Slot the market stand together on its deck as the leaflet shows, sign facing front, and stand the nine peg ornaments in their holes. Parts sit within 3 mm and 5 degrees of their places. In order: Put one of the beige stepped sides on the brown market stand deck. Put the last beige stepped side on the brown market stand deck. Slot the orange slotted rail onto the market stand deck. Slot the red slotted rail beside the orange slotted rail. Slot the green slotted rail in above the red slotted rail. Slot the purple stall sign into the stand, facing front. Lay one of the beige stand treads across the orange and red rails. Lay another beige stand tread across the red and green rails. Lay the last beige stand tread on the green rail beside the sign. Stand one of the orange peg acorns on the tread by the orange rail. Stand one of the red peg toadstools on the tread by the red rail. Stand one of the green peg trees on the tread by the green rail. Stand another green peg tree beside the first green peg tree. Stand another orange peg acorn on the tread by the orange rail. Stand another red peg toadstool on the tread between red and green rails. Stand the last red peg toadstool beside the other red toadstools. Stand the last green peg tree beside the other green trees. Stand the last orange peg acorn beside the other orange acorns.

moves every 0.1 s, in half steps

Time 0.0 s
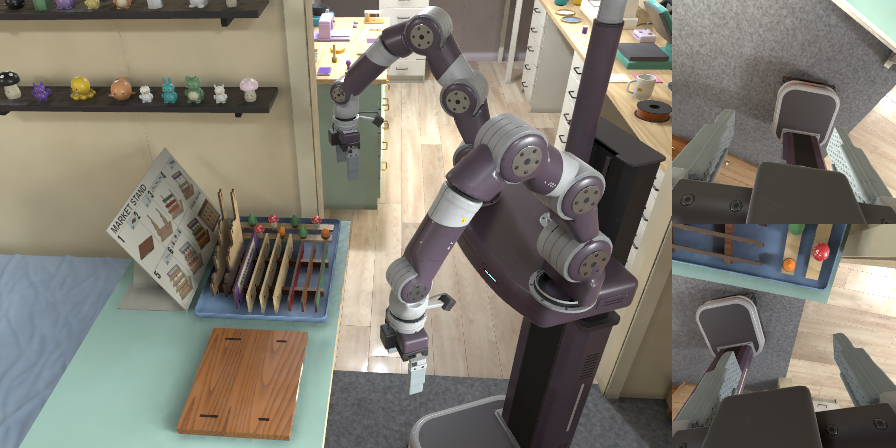C537 R500704589500600499470501596094e548602567 L527724431500600500471500596094e566611445

R503500499 L503502499
R503496499 L503498499
R503486499e500484500 L503486499e502484501
R502474501e500470500 L502472501e500468500
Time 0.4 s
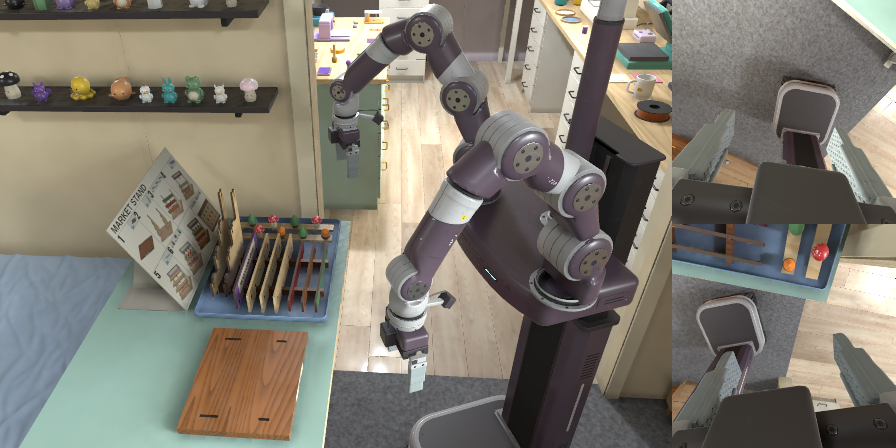C537 R499701589500600499470501596094e548601566 L527721431500600500471500596094e566610445

R502462501e500460500 L502460501e502458501
R503452499e505456497 L504452499e508454503
R504450499e506454496 L503452499e506452502
R504456499e503456499 L503458499e502456501
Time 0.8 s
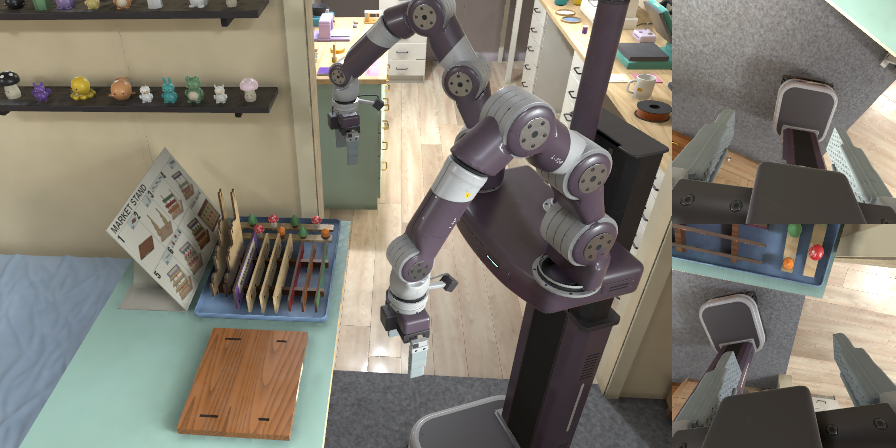C537 R500691589500600499470501596094e549592566 L527711431500600500471500596094e567600445

R503458499e501458498 L503460499e502458501
R501460498e501458498 L503460499e502458501
R502462501e500458500 L502462501e500458500
R502462501e500458500 L502462501e500458500
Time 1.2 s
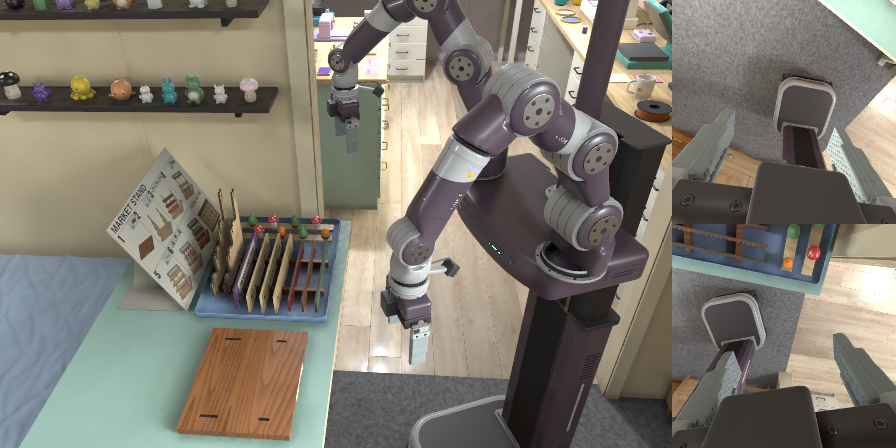C537 R499682589500600499470501596094e549583566 L527702431500600500471500596094e567591445

R503460499e503458499 L503460499e500458500
R503460499e503458499 L503462499e502458501
R504460499e503458499 L504464499e502460501
R504468499e497460501 L503468499e498460499
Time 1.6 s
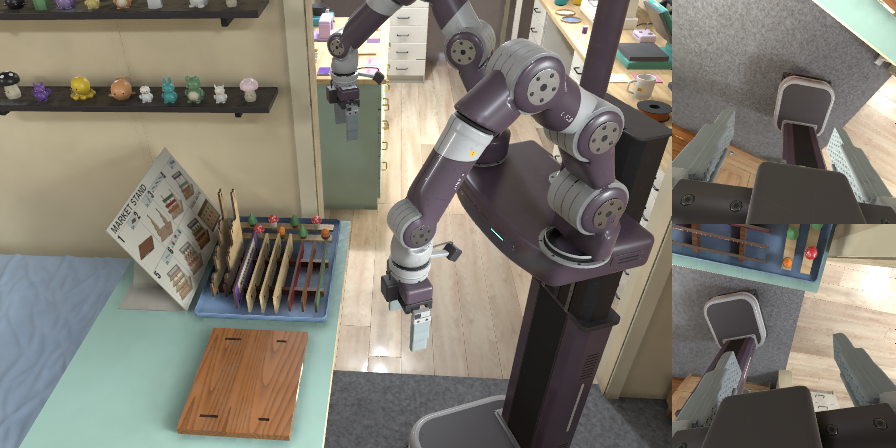C537 R500673589500600499470501596094e549574566 L527693431500600500471500596094e567582445

R503480499e495468503 L503480499e492470497
hold
L502500501
hold
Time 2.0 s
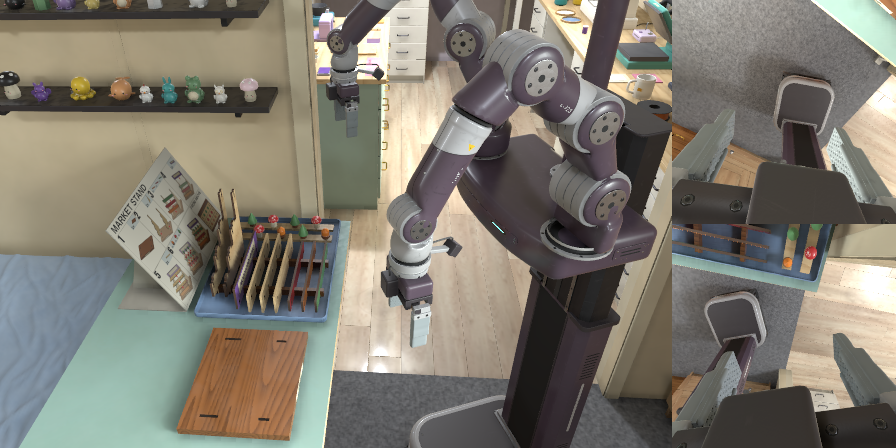C537 R499672589501600499470501596094e548570567 L527691431500600500471500596094e566579445

hold
hold
B500500501
B503499508
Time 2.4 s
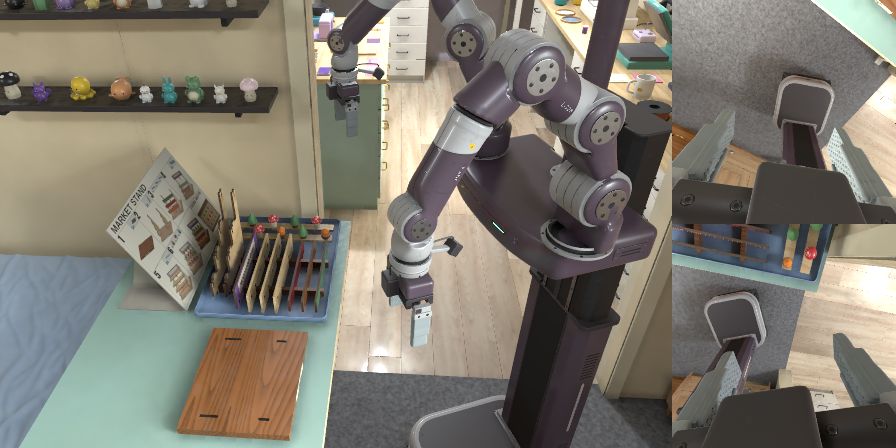C537 R499672589500600499470501596094e548570566 L527691431500600500471500596094e566578445

B506498519
B510497530
B514497541
B518496551
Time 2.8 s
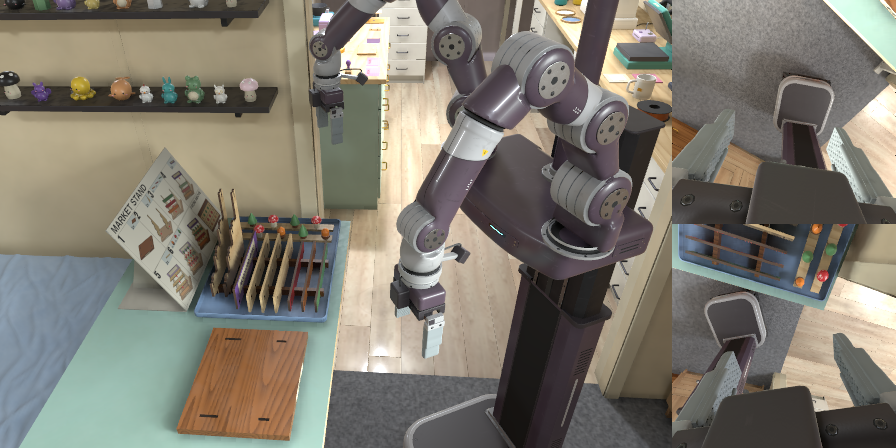C537 R489671579500600499462501593094e539570561 L530691424500600500463500593094e568578441

B520495559
B522495566
B524495572
R504500499 B526494577
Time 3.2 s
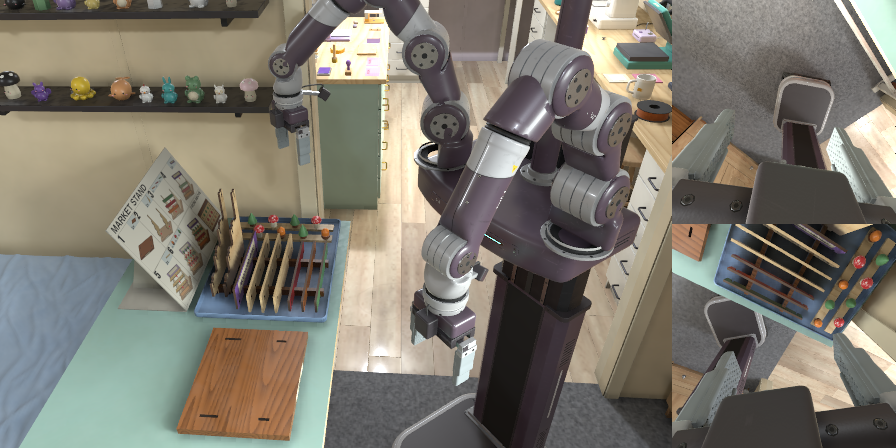C537 R465672549501600499442501582094e521570545 L540691407500600500443500582094e572578433

B527494578
B526495576
B526495575
B524494571
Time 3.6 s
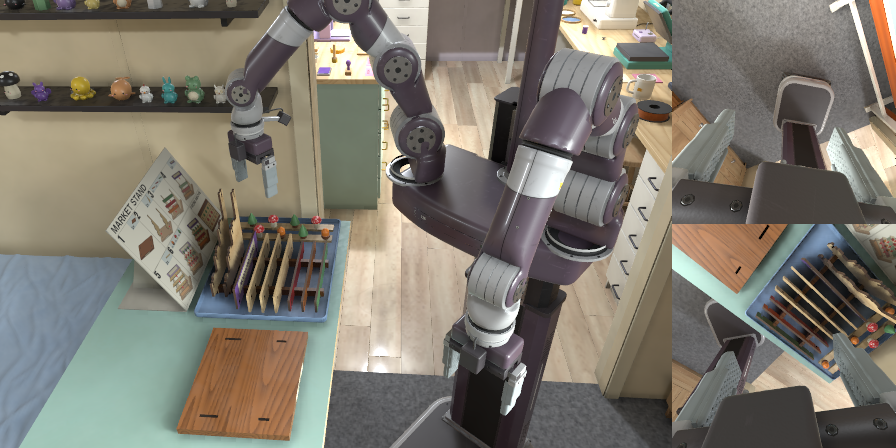C537 R448672513501600500425501566094e503570522 L554691392500600500425500567094e580578425

B522495565
B519496557
B516496548
B513496538
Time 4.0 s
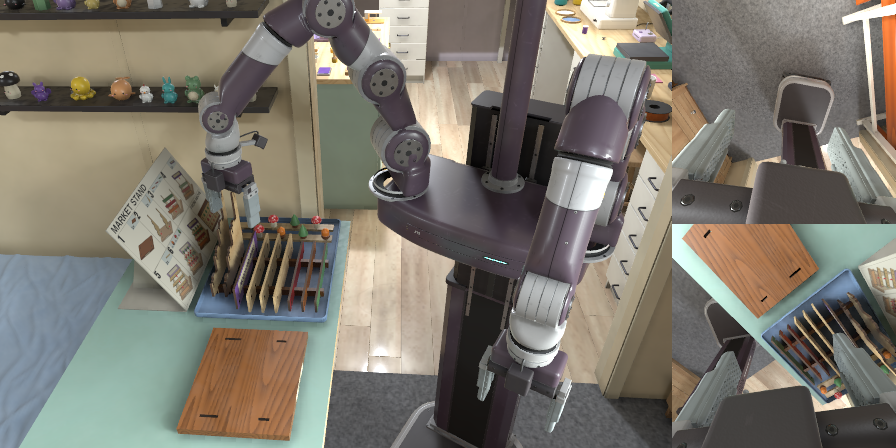C537 R442672486501600500415501553094e494570502 L566691384500600500415500553094e586578421

B509497528
B505499517
hold
hold
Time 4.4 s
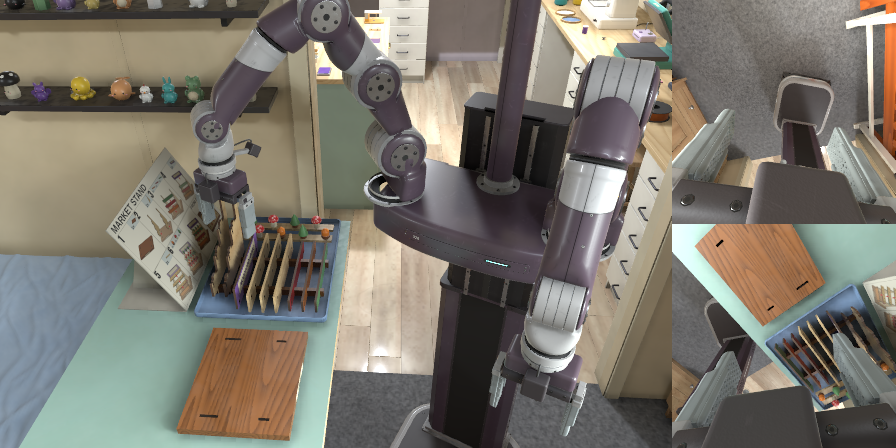C537 R441672479501600500413501549094e492570496 L569691382500600500413500550094e589578420

hold
hold
hold
hold
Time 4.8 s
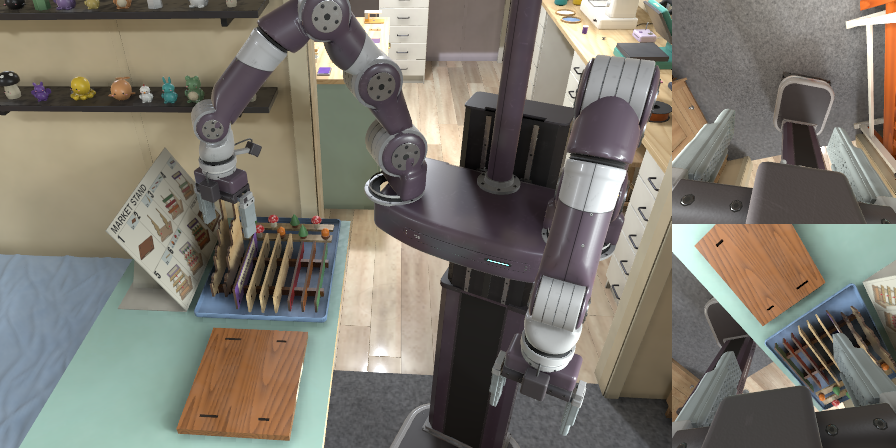C537 R441672479501600500413501549094e492570496 L569691382500600500413500550094e589578419

hold
hold
R500508513500510500500 L520502517500492500500
R497516522500522500495 L537502534500482500500
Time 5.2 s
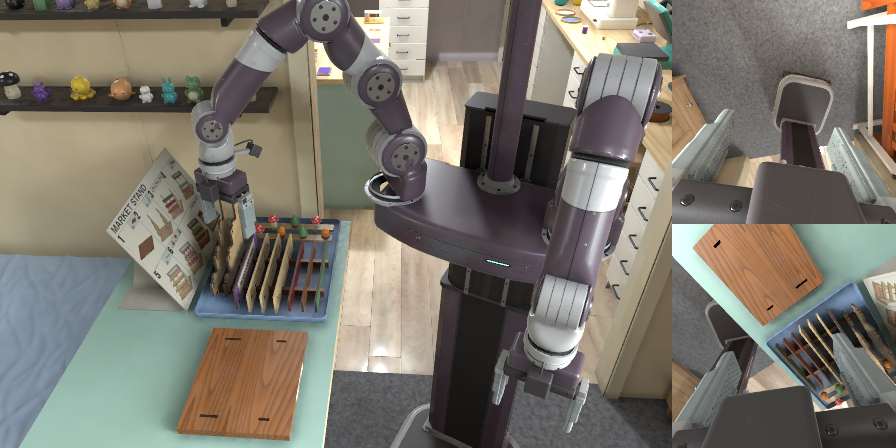C537 R441673480501600500416501554093e492570496 L572691385500600500411500546094e589578420

R494522530500532500500 L552500547500476500500
R493524533500536500497 L557500555500472500500
R490524535499536502500 L561500557500470500500
R492524535499536502500 L563502557500470500500
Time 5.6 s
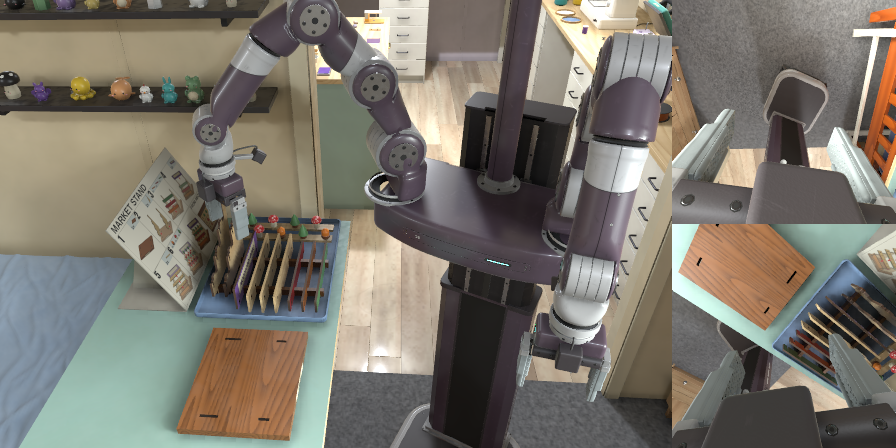C537 R438678487501600499433501574086e488572498 L584691396499600500404499526094e596574426

R493526533502536501500 L560502554500472500500
R493526533502538501495 L557502551501474498500
R491524533500538500500 L545502541501480498500
R491524533500536500497 L531502527503486499500
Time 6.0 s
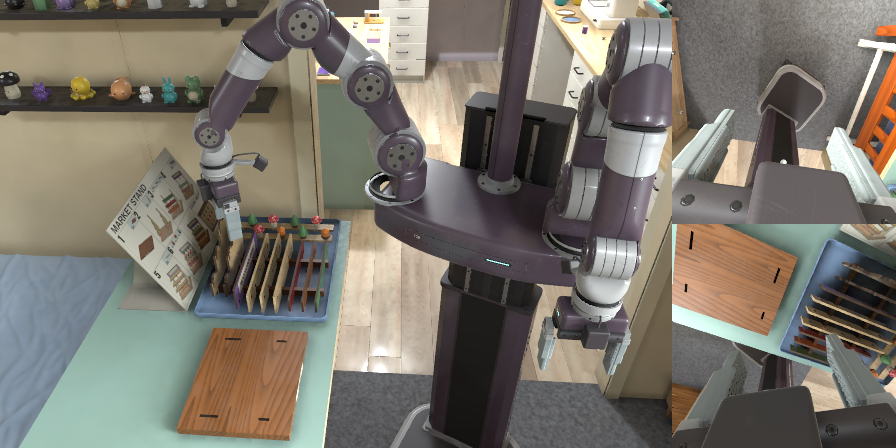C537 R436683495501600499457501590078e484575501 L594691405499600499400499509094e602571433

R491526533502536501500 L516502514
R491526533502536501497 L507502504501498498500
R491526533500536500500
R491524533499536502497
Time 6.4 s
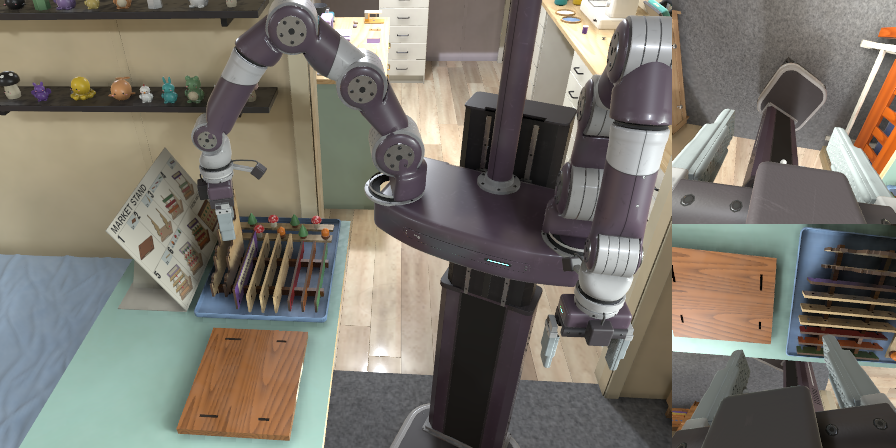C537 R434688501502600499480501598075e479578504 L596691407500600500400500507094e603570434

R493526533501538503500
R493526533502536501497
R493524533500536500500
R491524533500536500500
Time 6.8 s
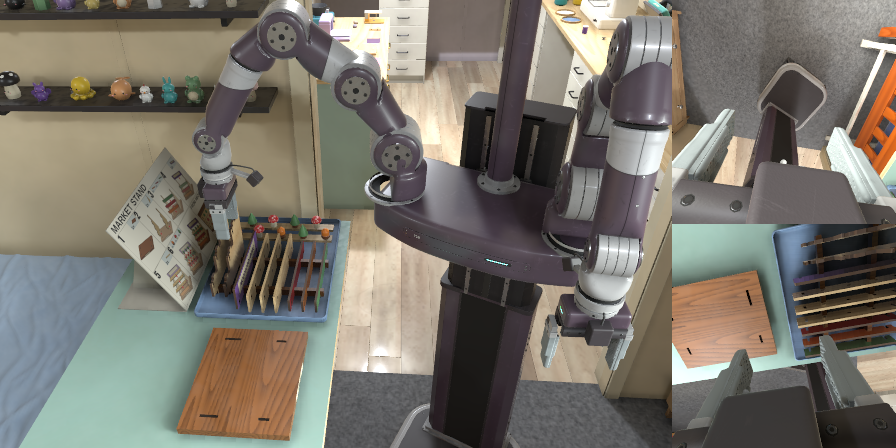C537 R432694509501600499512501599069e475581508 L596691407500600500400500507094e603570434

R491526533502536501500
R491524533501536503495
R493524533499538502500
R493524533500538500497
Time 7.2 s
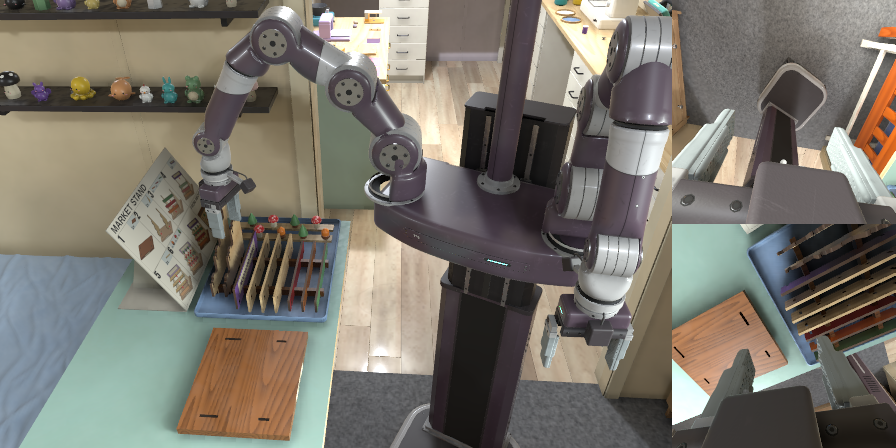C537 R429699515501600499536501593064e471586512 L596691407500600500400500507094e603570434

R493526533502536501500
R491526533502536501497
R491524533500536500500
R491524533500536500497
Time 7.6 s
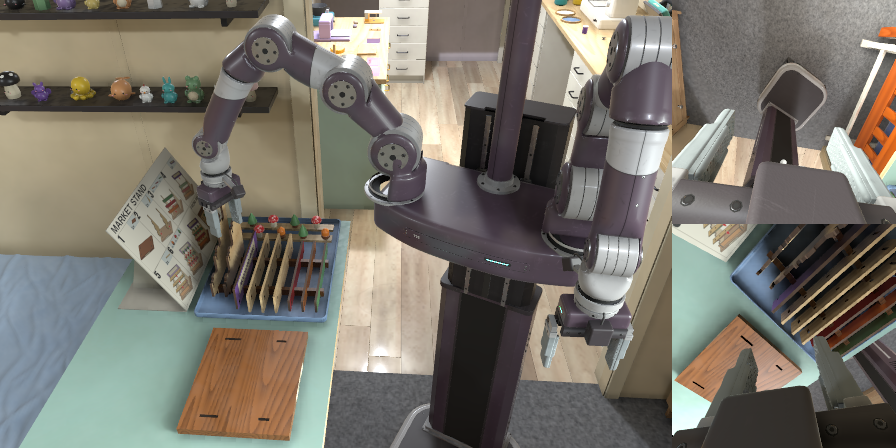C537 R427705524501600499563500578055e467590517 L596691407500600500400500507094e603570434

R493524533502536501500
R493526533501536503500
R493526533501536503500
R491524533500536500495
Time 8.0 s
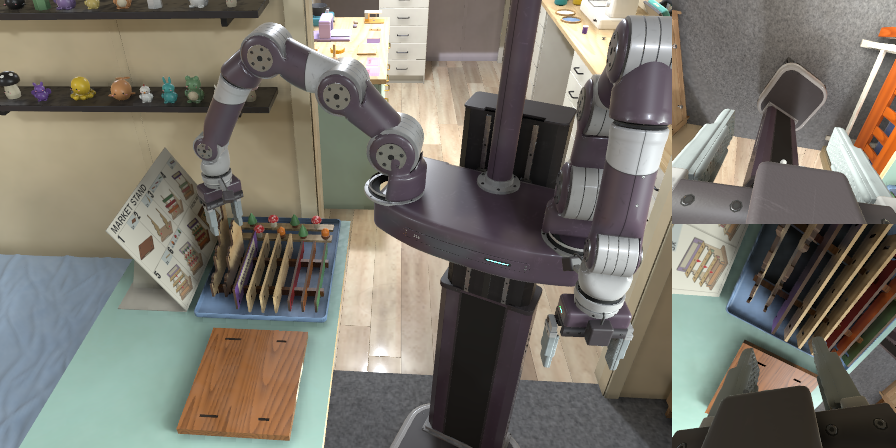C537 R425710531501600499582500557050e464596522 L596691407500600500400500507094e603570434

R491524533500536500500
R491524533502538501497
R491524533502538501500
R492524531501536503497 L503504499
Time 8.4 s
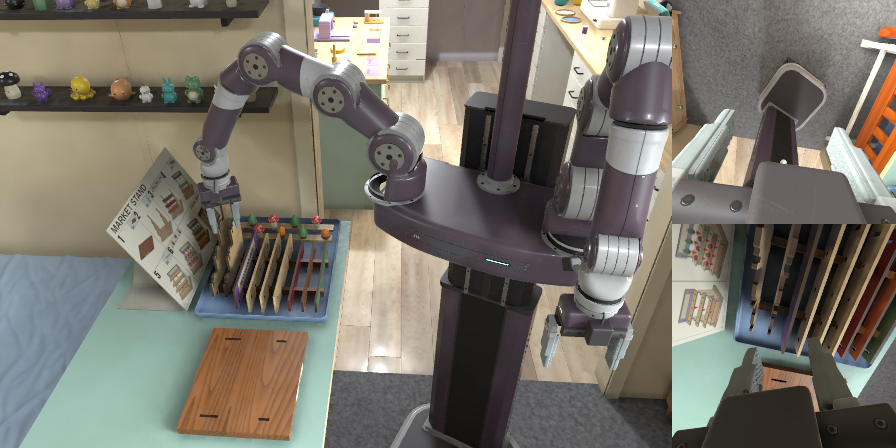C537 R422716538501600499595499532044e462601526 L596691407500600500400500507094e603570434

R493526533499536502500
R493526533500536500497
R491524533502536501500
R492522531502534501500
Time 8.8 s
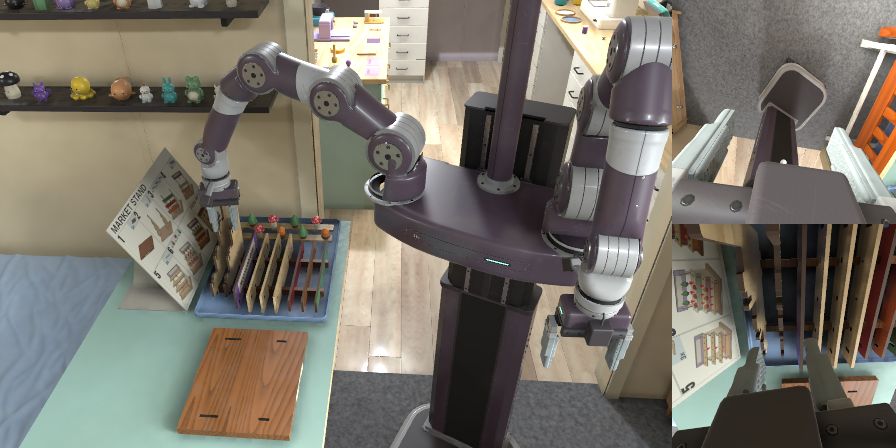C537 R420721546501600499600499504041e460608531 L596691407500600500400500507094e603571433

R494518523501528503500
R497512516501518503500
R499506508500508500500
R501502503500502500500
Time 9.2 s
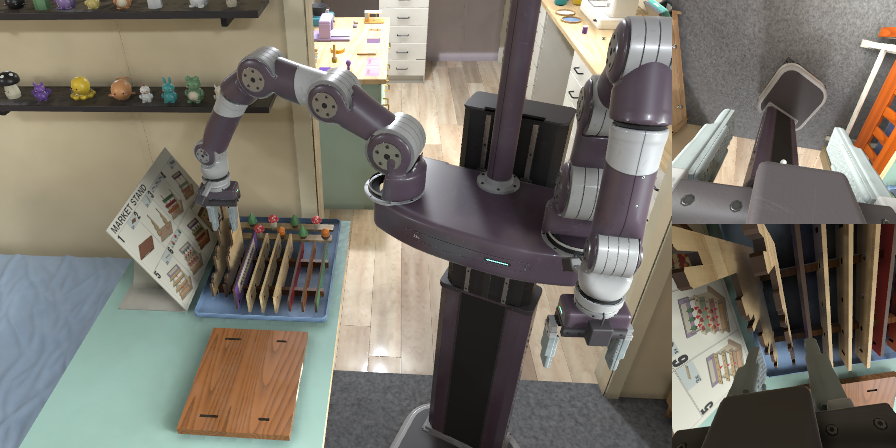C537 R419723549501600499600499493041e459611534 L596691407500600500400500507094e603571433

hold
hold
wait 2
R503502499 L504504499
hold
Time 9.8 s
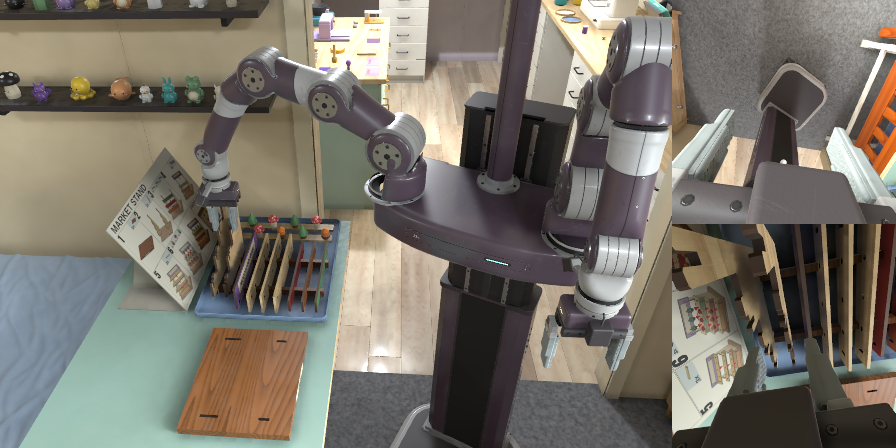C537 R419723549501600499600499493041e459611534 L596691407500600500400500507094e603571433

hold
R503500499
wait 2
R504518501500500500489
R506538502500502500479
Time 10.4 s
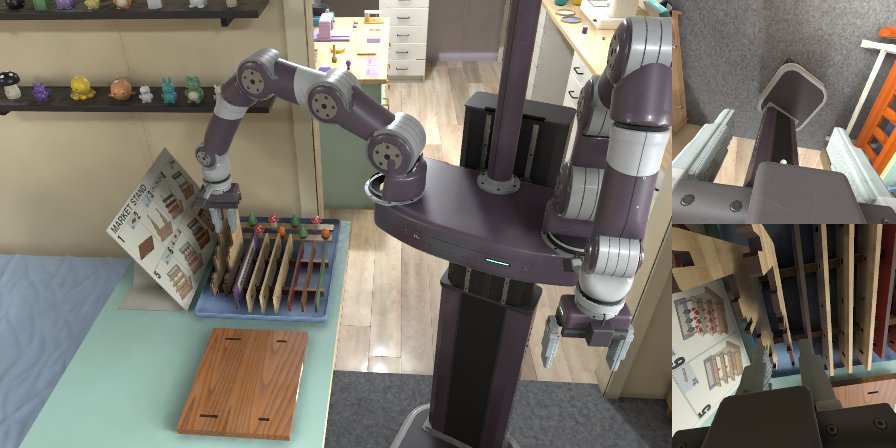C537 R420726549501600499600499493020e459612534 L596691407500600500400500507094e603571433

R506558502499502502500
R504566501 L503502499
R502562501
R503552499
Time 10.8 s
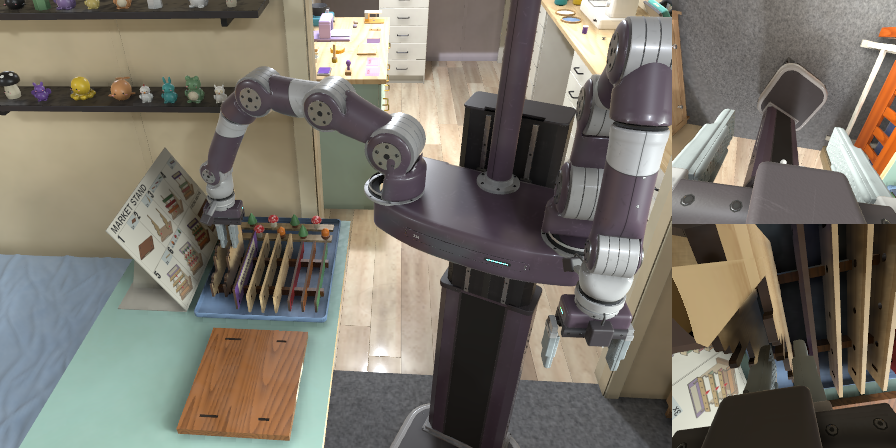C537 R420739549501600499600499492020e456622535 L596691407500600500400500507094e603571433

R503538499
R503524499
R502510501
hold
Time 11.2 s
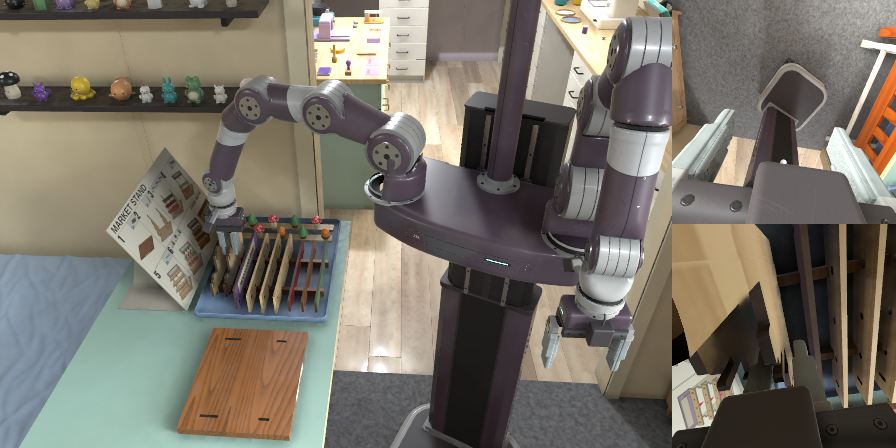C537 R420743549500600499600500492020e455627536 L596691406500600500400500507094e603571433

hold
hold
R503502499500500500480
hold
hold
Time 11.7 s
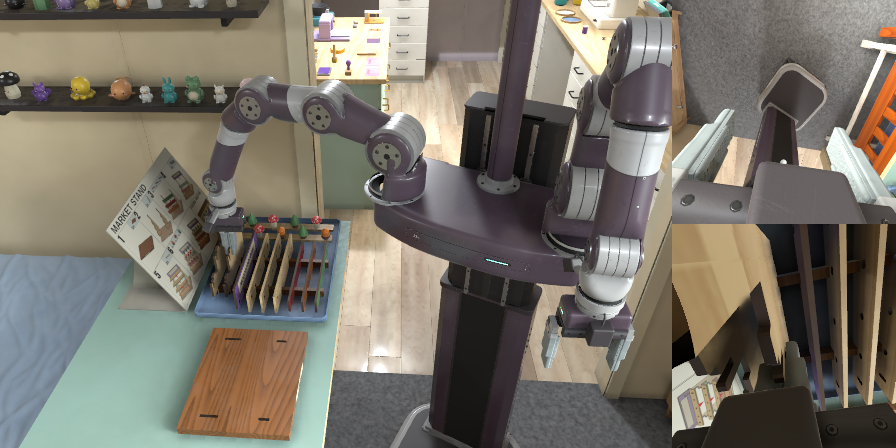C537 R420744549500600499600500492006e455627536 L596691406500600500400500507094e603571433

hold
R503488499
R503466499
R503438497
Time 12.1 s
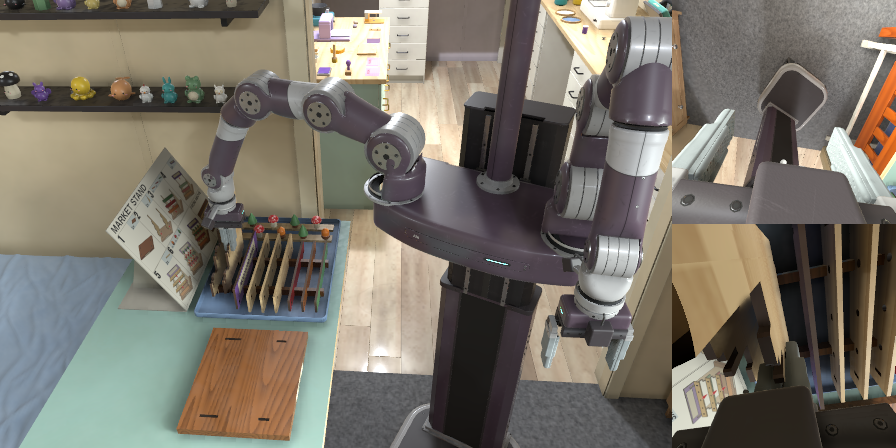C537 R420739549500600499600500492006e456624536 L596691406500600500400500507094e603571433

R504414493500498500500
R508406477500490500500
R510412457501482498500
R511430436501476498500
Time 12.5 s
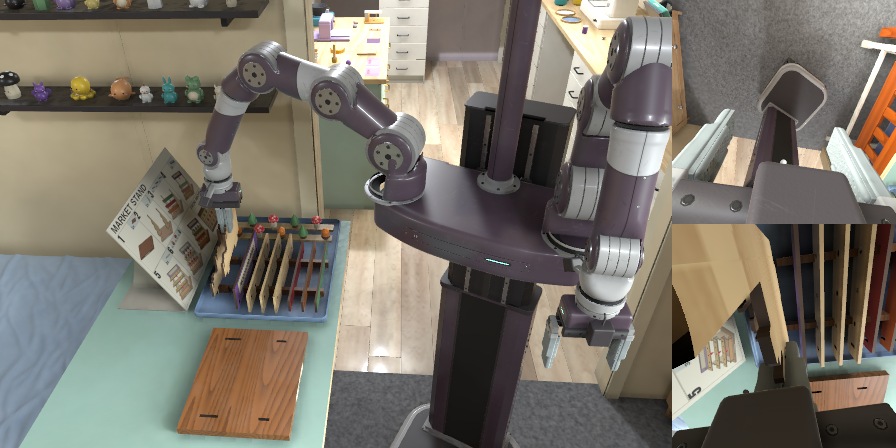C537 R421721544499600499600501499006e460607531 L596691407500600500400500507094e603571433

R513456418499470497500
R517480406498466499500
R517500405498464499500
R517510405498464499500
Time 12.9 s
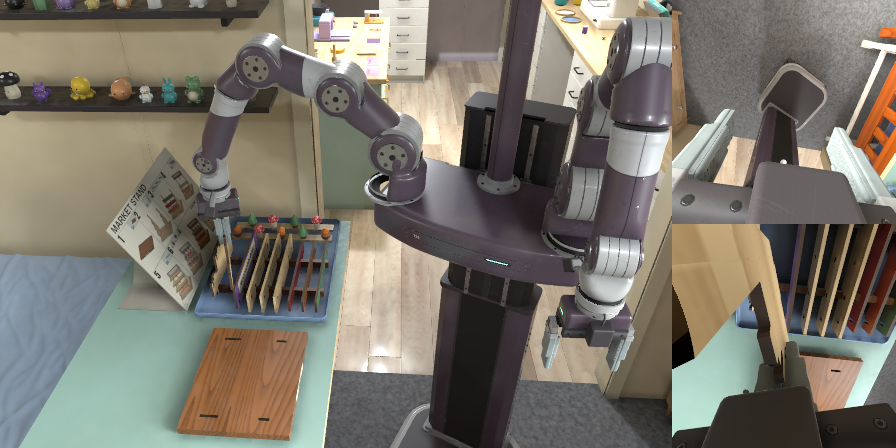C537 R424716523500600499596500527006e462600519 L596691406500600500400500507094e603571433

R517516405498464499500
R517516405498464499500
R518516403500462500500
R517516405500462500500
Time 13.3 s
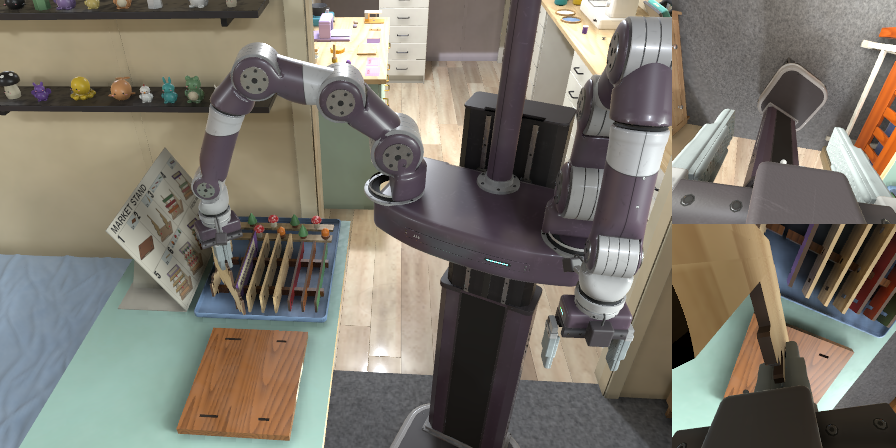C537 R428719502501600500585499552006e461600506 L596691406500600500400500507094e603571433

R517518405497464501500
R517518405497464501500
R517516405498464499500
R517516406498464499500
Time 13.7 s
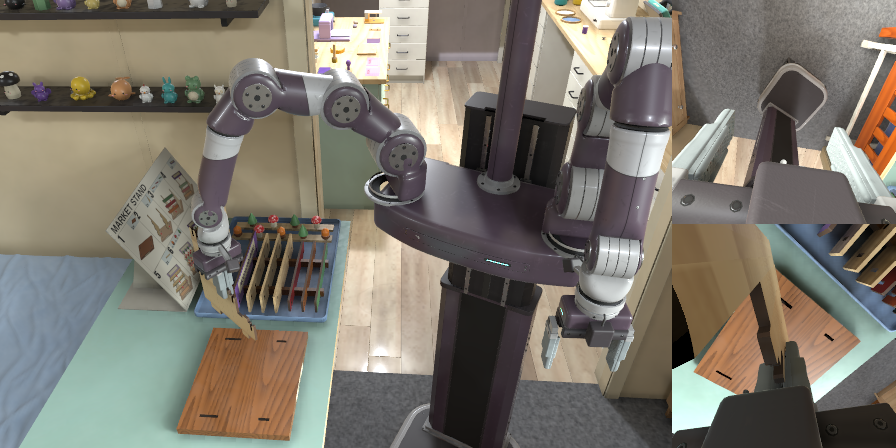C537 R431723482501600500569499573006e461602492 L596691406500600500400500507094e603571433

R517518405498464499500
R518518403500464500500
R517516405499462502500
R517516405497462501500
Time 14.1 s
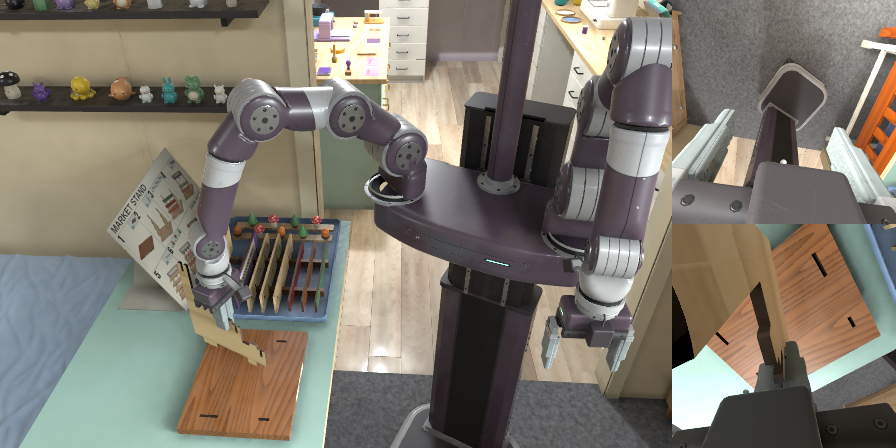C537 R435726461501600501546499589006e463607477 L596691406500600500400500507094e603571433

R517516406498464499500
R517518405498464499500
R517518405497464501500
R517520413497466501500
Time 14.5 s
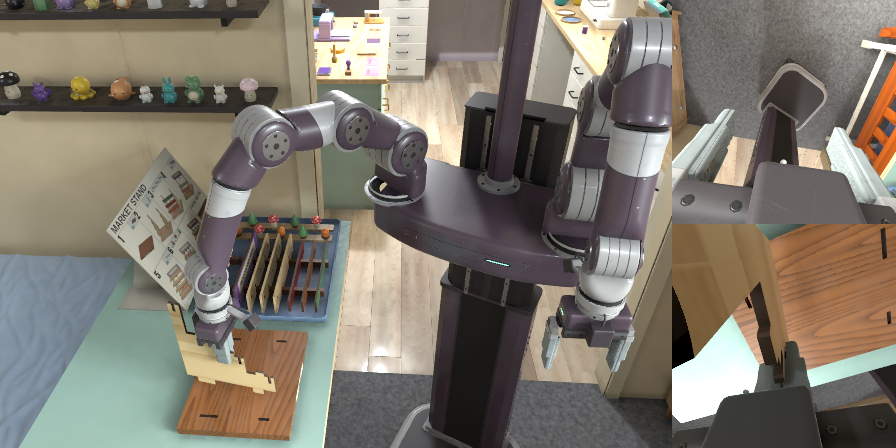C537 R438730443501600500524499597006e467613465 L596691406500600500400500507094e603571433

R514524420497470501500
R512528441500478500500
R505530472
R503524492497496501500
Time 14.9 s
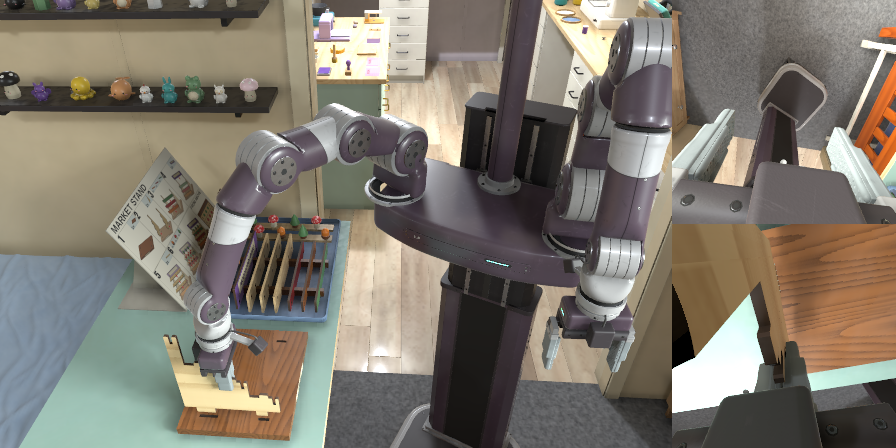C537 R440736431501600501508499600006e469621457 L596691406500600500400500507094e603571433

hold
R501502503
hold
hold
R502506501
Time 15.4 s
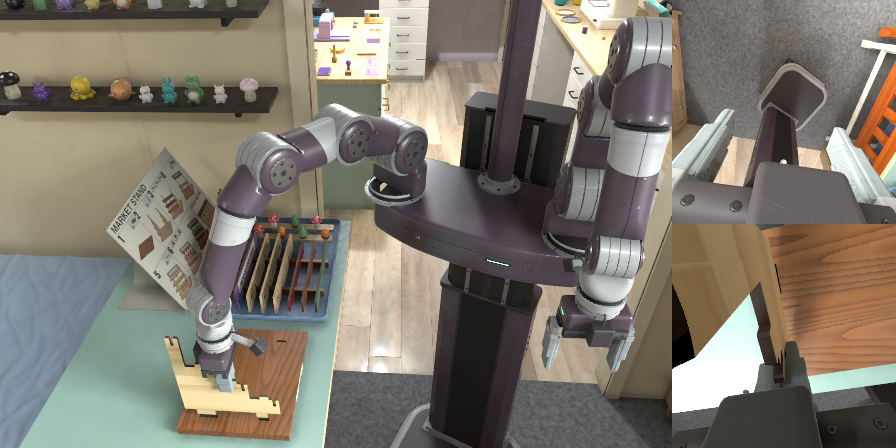C537 R440737431501600500508500600006e469622457 L596691406500600500400500507094e603571433

R502510501
R502510501
R503510503
R503510503500502500500
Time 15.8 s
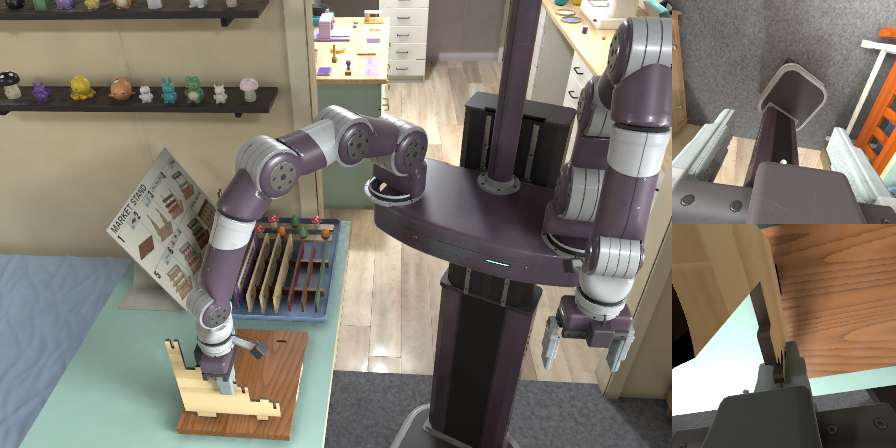C537 R440739431501600500507500600006e469623457 L596691406500600500400500507094e603571433

R501508503
R502508501
R502508501
hold
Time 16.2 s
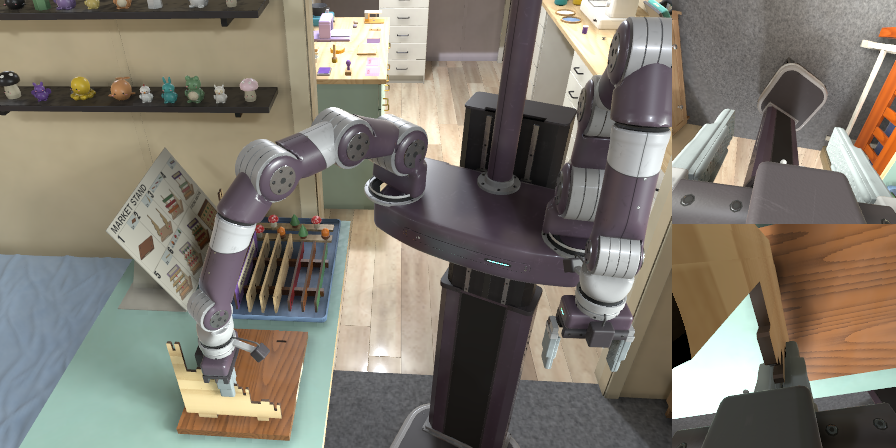C537 R440741431501600500508500600006e469625457 L596691406500600500400500507094e603571433

hold
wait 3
R501500503
hold
hold
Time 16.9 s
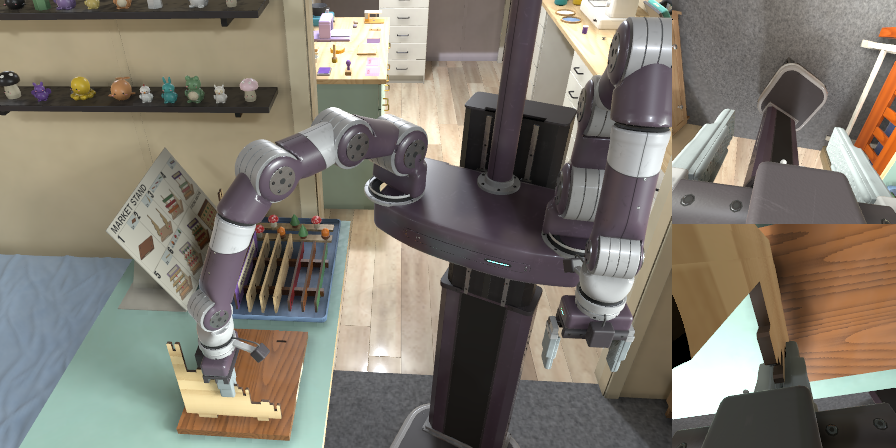C537 R440741431501600500508500600006e468625457 L596691406500600500400500507094e603571433

R502506501
R502512501
R502514501
R501512503
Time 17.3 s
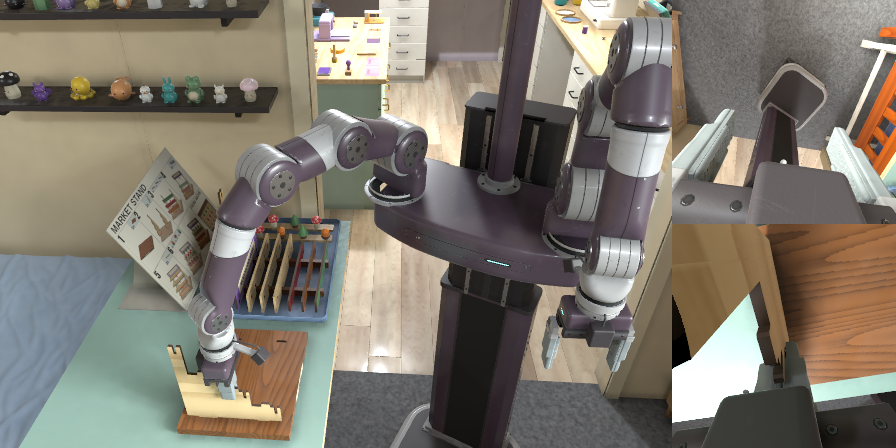C537 R440743431501600500508500600006e468627456 L596691406500600500400500507094e603571433

hold
R504502501
R504502501
hold
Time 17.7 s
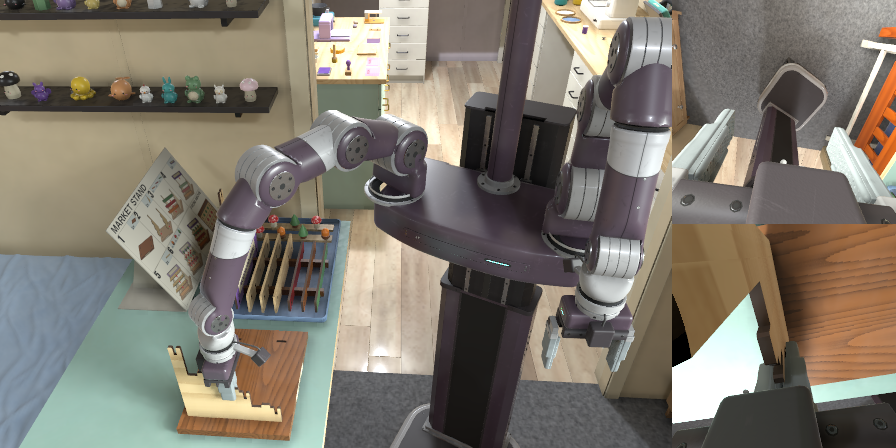C537 R440743431501600500508500600006e468627456 L596691406500600500400500507094e603571433

R501502503500500500514
hold
R502502501
hold
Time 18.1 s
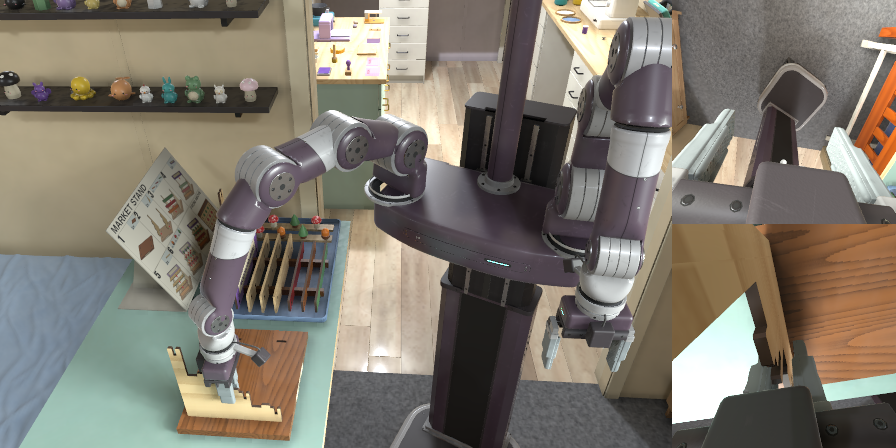C537 R440744431501600500508500600020e468628456 L596691406500600500400500507094e603571433

R502496501
R501476503
R503450505
R501424511500504500500
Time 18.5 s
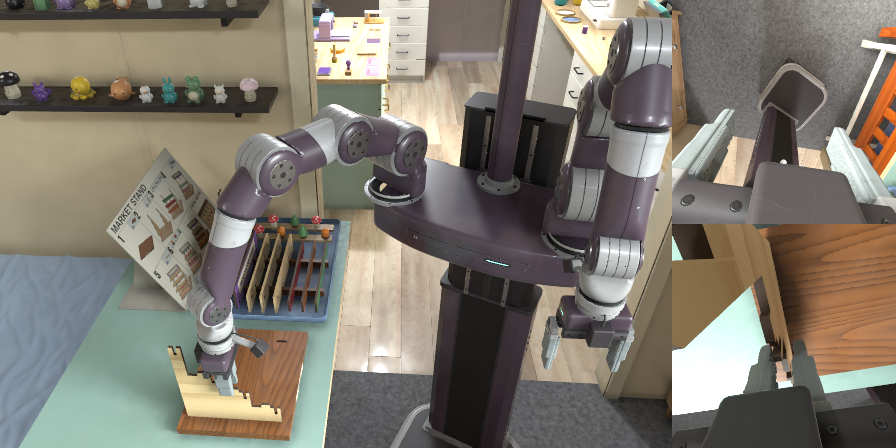C537 R440738431501600500508500600020e469622457 L596691406500600500400500507094e603571433

R499410523500508500503
R493414546500516500500
R486430571500526500500
R481460587501532498500 L501502503
